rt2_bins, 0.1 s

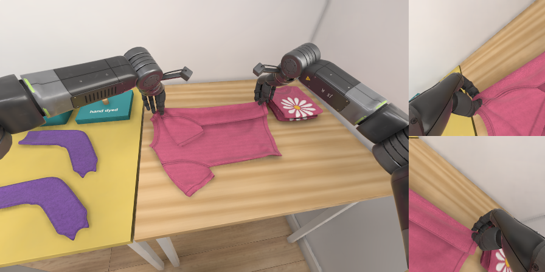R 668 -337 79, -5 0 -100, 100 0 -5, 0, tips 17 47 122, 23 59 126, 4 55 125, -13 51 121, -28 53 109. L 669 30 80, -5 0 -100, -100 1 5, 0, tips 15 -42 122, 18 -57 125, 5 -57 125, -13 -51 122, -28 -53 109. Base. Camera 165 -18 479, 67 -14 -73, -18 -98 3

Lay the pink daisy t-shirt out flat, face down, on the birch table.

0 133 128 123 128 131 128 255 128 128 128 128 128 128 128 128 128 128 128 128 128 128 128 133 128 123 127 129 128 255 128 128 128 128 128 128 128 128 128 128 128 128 128 128 128 128 128 128
